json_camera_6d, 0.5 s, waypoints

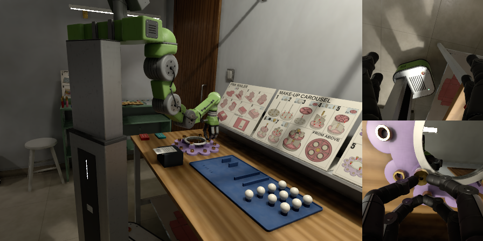R 189 112 1454, -5 97 25, -49 -24 83, 10, tips 16 -13 145, 18 13 145, -18 5 145, -18 -5 145. L -594 -48 1642, -4 97 25, 82 -11 56, 126, tips 18 74 147, 18 -74 147, -18 -74 147, -18 74 147. Base. Camera 539, 4 -97 -25
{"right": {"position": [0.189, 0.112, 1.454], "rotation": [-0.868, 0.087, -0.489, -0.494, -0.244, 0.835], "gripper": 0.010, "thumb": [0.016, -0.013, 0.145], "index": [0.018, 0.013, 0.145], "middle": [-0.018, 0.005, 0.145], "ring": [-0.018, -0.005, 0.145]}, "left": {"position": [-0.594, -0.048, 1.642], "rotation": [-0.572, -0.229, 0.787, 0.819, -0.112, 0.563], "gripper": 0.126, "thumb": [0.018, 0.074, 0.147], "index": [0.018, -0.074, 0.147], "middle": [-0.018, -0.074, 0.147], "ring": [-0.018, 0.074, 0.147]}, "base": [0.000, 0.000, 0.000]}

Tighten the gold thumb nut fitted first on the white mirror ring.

{"right": {"position": [0.201, 0.096, 1.432], "rotation": [-0.847, 0.104, -0.521, -0.530, -0.233, 0.815], "gripper": 0.033, "thumb": [0.019, -0.024, 0.147], "index": [0.018, 0.025, 0.147], "middle": [-0.018, 0.022, 0.147], "ring": [-0.018, -0.022, 0.147]}, "left": {"position": [-0.592, -0.048, 1.643], "rotation": [-0.572, -0.230, 0.787, 0.819, -0.110, 0.563], "gripper": 0.126, "thumb": [0.018, 0.074, 0.147], "index": [0.018, -0.074, 0.147], "middle": [-0.018, -0.074, 0.147], "ring": [-0.018, 0.074, 0.147]}, "base": [0.000, 0.000, 0.000]}
